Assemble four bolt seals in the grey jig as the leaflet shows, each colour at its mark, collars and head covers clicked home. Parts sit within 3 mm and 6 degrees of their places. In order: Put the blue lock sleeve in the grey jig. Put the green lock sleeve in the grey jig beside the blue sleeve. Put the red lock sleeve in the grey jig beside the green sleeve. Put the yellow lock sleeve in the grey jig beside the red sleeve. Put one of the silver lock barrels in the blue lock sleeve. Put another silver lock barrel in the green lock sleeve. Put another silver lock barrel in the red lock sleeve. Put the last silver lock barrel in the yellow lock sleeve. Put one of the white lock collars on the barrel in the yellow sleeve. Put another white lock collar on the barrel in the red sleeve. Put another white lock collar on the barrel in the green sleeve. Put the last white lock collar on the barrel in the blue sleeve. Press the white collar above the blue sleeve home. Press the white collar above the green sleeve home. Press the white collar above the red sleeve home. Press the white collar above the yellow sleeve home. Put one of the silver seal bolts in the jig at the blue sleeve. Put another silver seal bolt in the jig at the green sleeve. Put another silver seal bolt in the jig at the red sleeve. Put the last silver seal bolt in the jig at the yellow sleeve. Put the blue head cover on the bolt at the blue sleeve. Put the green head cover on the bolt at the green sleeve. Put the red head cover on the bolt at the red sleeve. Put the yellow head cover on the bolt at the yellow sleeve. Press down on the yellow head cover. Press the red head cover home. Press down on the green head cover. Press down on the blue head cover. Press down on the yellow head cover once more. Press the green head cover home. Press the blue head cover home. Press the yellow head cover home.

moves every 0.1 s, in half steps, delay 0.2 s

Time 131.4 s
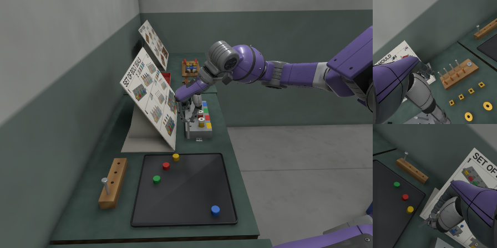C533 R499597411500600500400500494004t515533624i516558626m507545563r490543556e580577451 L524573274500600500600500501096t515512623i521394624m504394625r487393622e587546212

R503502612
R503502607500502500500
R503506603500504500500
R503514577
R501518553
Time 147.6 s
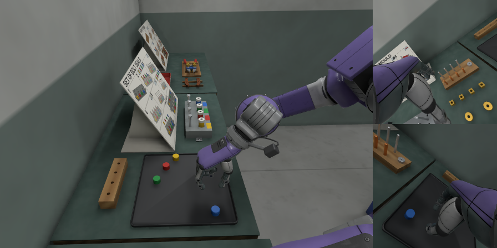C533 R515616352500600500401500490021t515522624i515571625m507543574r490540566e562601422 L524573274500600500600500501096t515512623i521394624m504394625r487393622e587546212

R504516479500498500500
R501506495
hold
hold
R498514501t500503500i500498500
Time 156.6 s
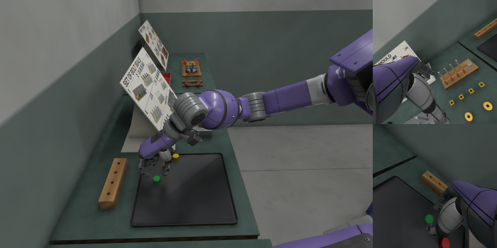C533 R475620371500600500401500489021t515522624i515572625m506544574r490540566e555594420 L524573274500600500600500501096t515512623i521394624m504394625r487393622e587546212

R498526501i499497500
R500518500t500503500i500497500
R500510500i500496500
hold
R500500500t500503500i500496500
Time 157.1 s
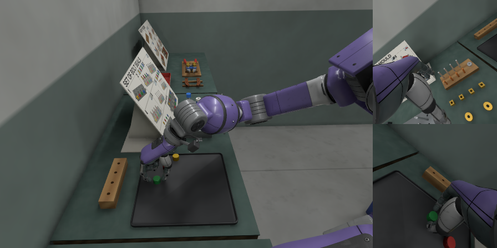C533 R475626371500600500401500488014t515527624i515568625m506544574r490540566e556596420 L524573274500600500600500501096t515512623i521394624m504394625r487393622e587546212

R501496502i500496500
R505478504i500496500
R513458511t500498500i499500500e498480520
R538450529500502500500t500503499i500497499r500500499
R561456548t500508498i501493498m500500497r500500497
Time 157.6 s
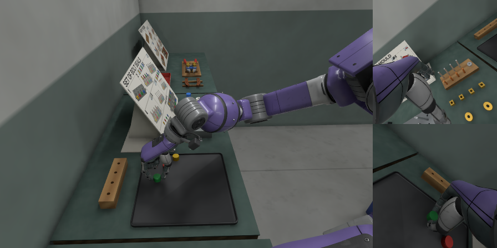C533 R476623372500600500401500488010t515529624i515564625m506544574r490540566e556595421 L524573274500600500600500501096t515512623i521394624m504394625r487393622e587546212

R570464561500502500500t501511498i502489497
R570470568500502500500t501510498m500500497r500500497
R560472578m500500497r500500497
R548474585501502497500t501510497m500500497r500500497
R531474593500504500500m500500497r500500497
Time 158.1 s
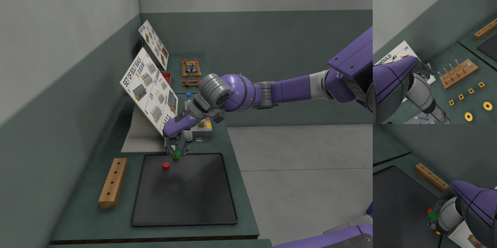C533 R492612386499600500401499490008t515530624i516562625m506544571r490541562e567590436 L524573274500600500600500501096t515512623i521394624m504394625r487393622e587546212

R517472599500504500500m500500497r500501497
R508472600
R504474597m500500497r500501498
R502478601500502500500e548442534
R503480603500504500500e545442529
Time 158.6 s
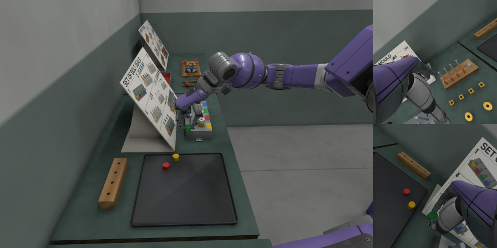C533 R498605412499600500400499492008t515531624i516562625m506544566r490541558e583579452 L524573274500600500600500501096t515512623i521394624m504394625r487393622e587546212

R502488601500504500500t502510498m500501498r500501499
R501498599
R501500604501504502500
R503500603
R504502597
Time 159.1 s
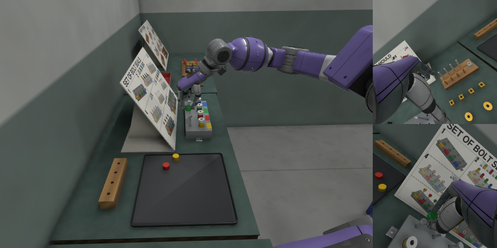C533 R499601441499600500400499495008t516531624i516562625m506545563r490543556e595565458 L524573274500600500600500501096t515512623i521394624m504394625r487393622e587546212

R502506594500502500500
R500514572
R501518548
R502512522503502501500
hold
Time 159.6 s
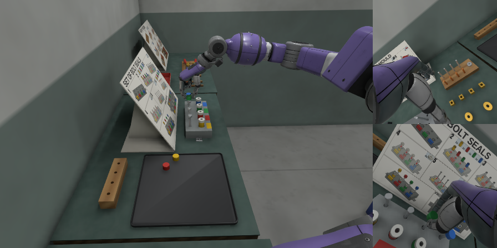C533 R499603464498600499400498496008t516531624i516562625m506545563r490543556e598561460 L524573274500600500600500501096t515512623i521394624m504394625r487393622e587546212

R500500500
hold
R500502500
R500504500
R501508502502500499500
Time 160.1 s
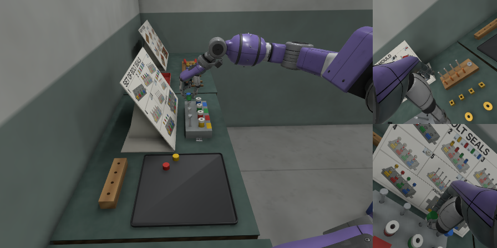C533 R499604466498600501400498497008t516531624i516562625m506545563r490543556e598562460 L524573274500600500600500501096t515512623i521394624m504394625r487393622e587546212

R501512502
R500514500
R499514498
R500514500
R500510500
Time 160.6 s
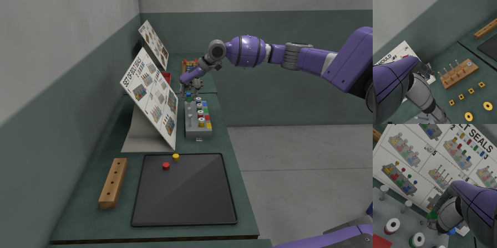C533 R500607466498600501400498497008t516531624i516562625m506545563r490543556e598562460 L524573274500600500600500501096t515512623i521394624m504394625r487393622e587546212

hold
hold
Rt502508498i501493498
R500502500t500503499i500498499
Rt500499500i500501500
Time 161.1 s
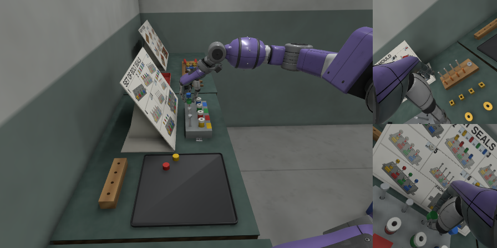C533 R500609466498600501400498497008t516531624i516562625m506545563r490543556e598563459 L524573274500600500600500501096t515512623i521394624m504394625r487393622e587546212

Rt500498500i500501500
R500500500t500498500i500501500
R500494500t500498500i500502500
R499474498t500495500i500505500m500499502r500499501
R500454488t500494500i500506500m500499505r500499505
R500460456500498500500i500505500m500498507r500498506
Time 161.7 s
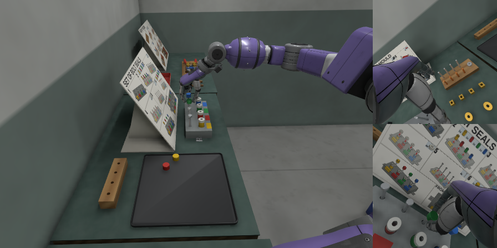C533 R500608466498600501400498497012t516528624i516565625m506545563r490543556e598563459 L524573274500600500600500501096t515512623i521394624m504394625r487393622e587546212

R497474420m500499507r500498506
R498490402500498500500m500500506r500499505
R497500397499496498500i499501500
R499506396
R498506399497496499500m500500501r500500501
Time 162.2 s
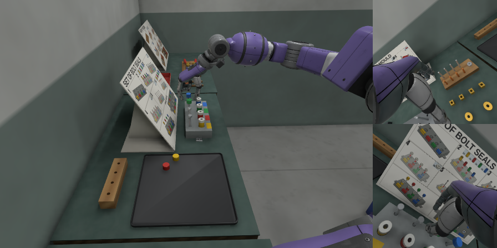C533 R499600451498600502400498496020t515522624i516571625m506543572r490540564e598561460 L524573274500600500600500501096t515512623i521394624m504394625r487393622e587546212

R497508397
R497514400500498500500
R498522402500496500500
R498528399
R498530402499498498500
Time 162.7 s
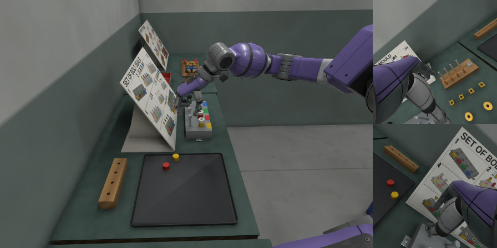C533 R499602423499600501400499493021t515522624i515572625m506543574r490540566e589572456 L524573274500600500600500501096t515512623i521394624m504394625r487393622e587546212

R495530405499496498500
R482532406e447542453
R466532415500498500500
R445532437
R429534463500498500500
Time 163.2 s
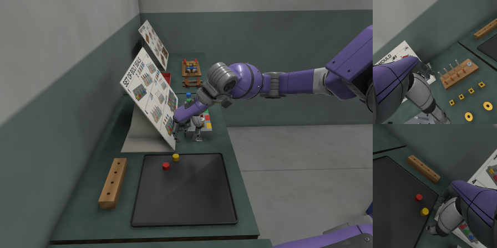C533 R496611396500600500400500490021t515522624i515572625m506543574r490540566e576586445 L524573274500600500600500501096t515512623i521394624m504394625r487393622e587546212

R439534480498496501500
R460530491
R481518499
R494506501
R498502501500500500500
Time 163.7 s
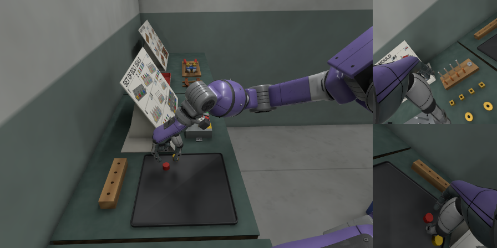C533 R482620385500600500401500488021t515522624i515572625m506543574r490540566e564592432 L524573274500600500600500501096t515512623i521394624m504394625r487393622e587546212

hold
hold
R501514502t499502500i500498500
R501528502t499504500i500496500
R501526502t500504500i500496500
